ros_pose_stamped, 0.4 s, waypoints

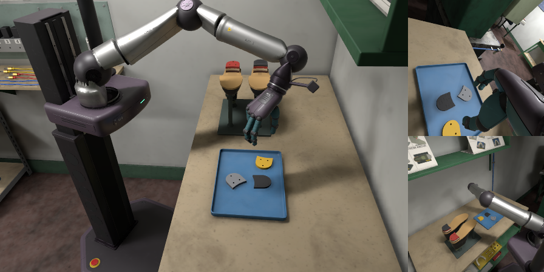R 597 91 994, 0 -1 -100, -49 -87 1, 66, tips 15 6 124, 24 87 125, 6 87 125, -10 40 66, -21 39 59. Base. Camera 813 -661 1576, -39 70 -60, 89 45 -6
pose: {position: {x: 0.5974, y: 0.0906, z: 0.9935}, orientation: {x: 0.968, y: -0.251, z: 0.002, w: 0.006}}
gripper: {position: 0.0660}
thumb: {thumb_x: 0.0151, thumb_y: 0.0063, thumb_z: 0.1240}
index: {index_x: 0.0236, index_y: 0.0872, index_z: 0.1251}
middle: {middle_x: 0.0064, middle_y: 0.0874, middle_z: 0.1252}
ring: {ring_x: -0.0096, ring_y: 0.0399, ring_z: 0.0661}
little: {little_x: -0.0211, little_y: 0.0392, little_z: 0.0593}
base: {forward: 0.0000, left: 0.0000, turn_left: 0.000}

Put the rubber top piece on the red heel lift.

pose: {position: {x: 0.6109, y: 0.0692, z: 0.8973}, orientation: {x: 0.848, y: -0.530, z: -0.002, w: 0.002}}
thumb: {thumb_x: 0.0152, thumb_y: 0.0064, thumb_z: 0.1240}
index: {index_x: 0.0236, index_y: 0.0874, index_z: 0.1251}
middle: {middle_x: 0.0064, middle_y: 0.0873, middle_z: 0.1252}
ring: {ring_x: -0.0097, ring_y: 0.0405, ring_z: 0.0654}
little: {little_x: -0.0209, little_y: 0.0392, little_z: 0.0593}
base: {forward: 0.0002, left: -0.0005, turn_left: 0.000}
